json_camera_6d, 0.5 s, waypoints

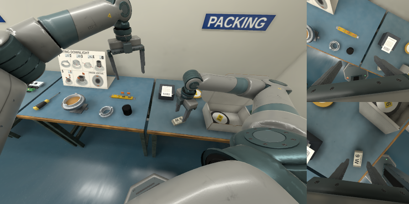R 168 79 646, 0 67 74, 35 69 -63, 70. L -120 -151 554, 0 68 74, 90 -32 29, 128. Base. Camera 1411, 0 -67 -74
{"right": {"position": [0.168, 0.079, 0.646], "rotation": [0.935, -0.263, 0.238, 0.355, 0.692, -0.629], "gripper": 0.070}, "left": {"position": [-0.120, -0.151, 0.554], "rotation": [-0.431, -0.665, 0.610, 0.902, -0.318, 0.291], "gripper": 0.128}, "base": [0.000, 0.000, 0.000]}

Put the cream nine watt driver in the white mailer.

{"right": {"position": [0.166, 0.124, 0.694], "rotation": [0.932, -0.268, 0.244, 0.363, 0.689, -0.628], "gripper": 0.070}, "left": {"position": [-0.120, -0.150, 0.554], "rotation": [-0.431, -0.665, 0.610, 0.902, -0.318, 0.291], "gripper": 0.128}, "base": [0.000, 0.000, 0.000]}
